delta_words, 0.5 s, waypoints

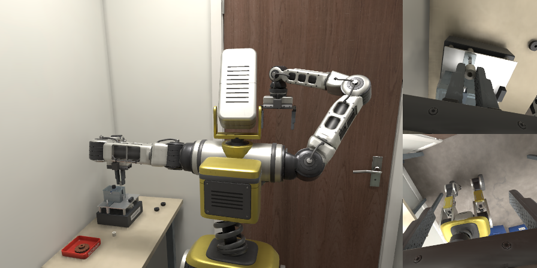R 302 242 1152, 0 100 0, 96 0 -29, 110. L -413 547 1339, 0 100 0, 97 0 -24, 16. Base. Camera 707, -1 23 97, 100 2 0

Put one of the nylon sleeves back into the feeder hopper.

L right 1 down 13 tipaway 0 close 16 B500500500
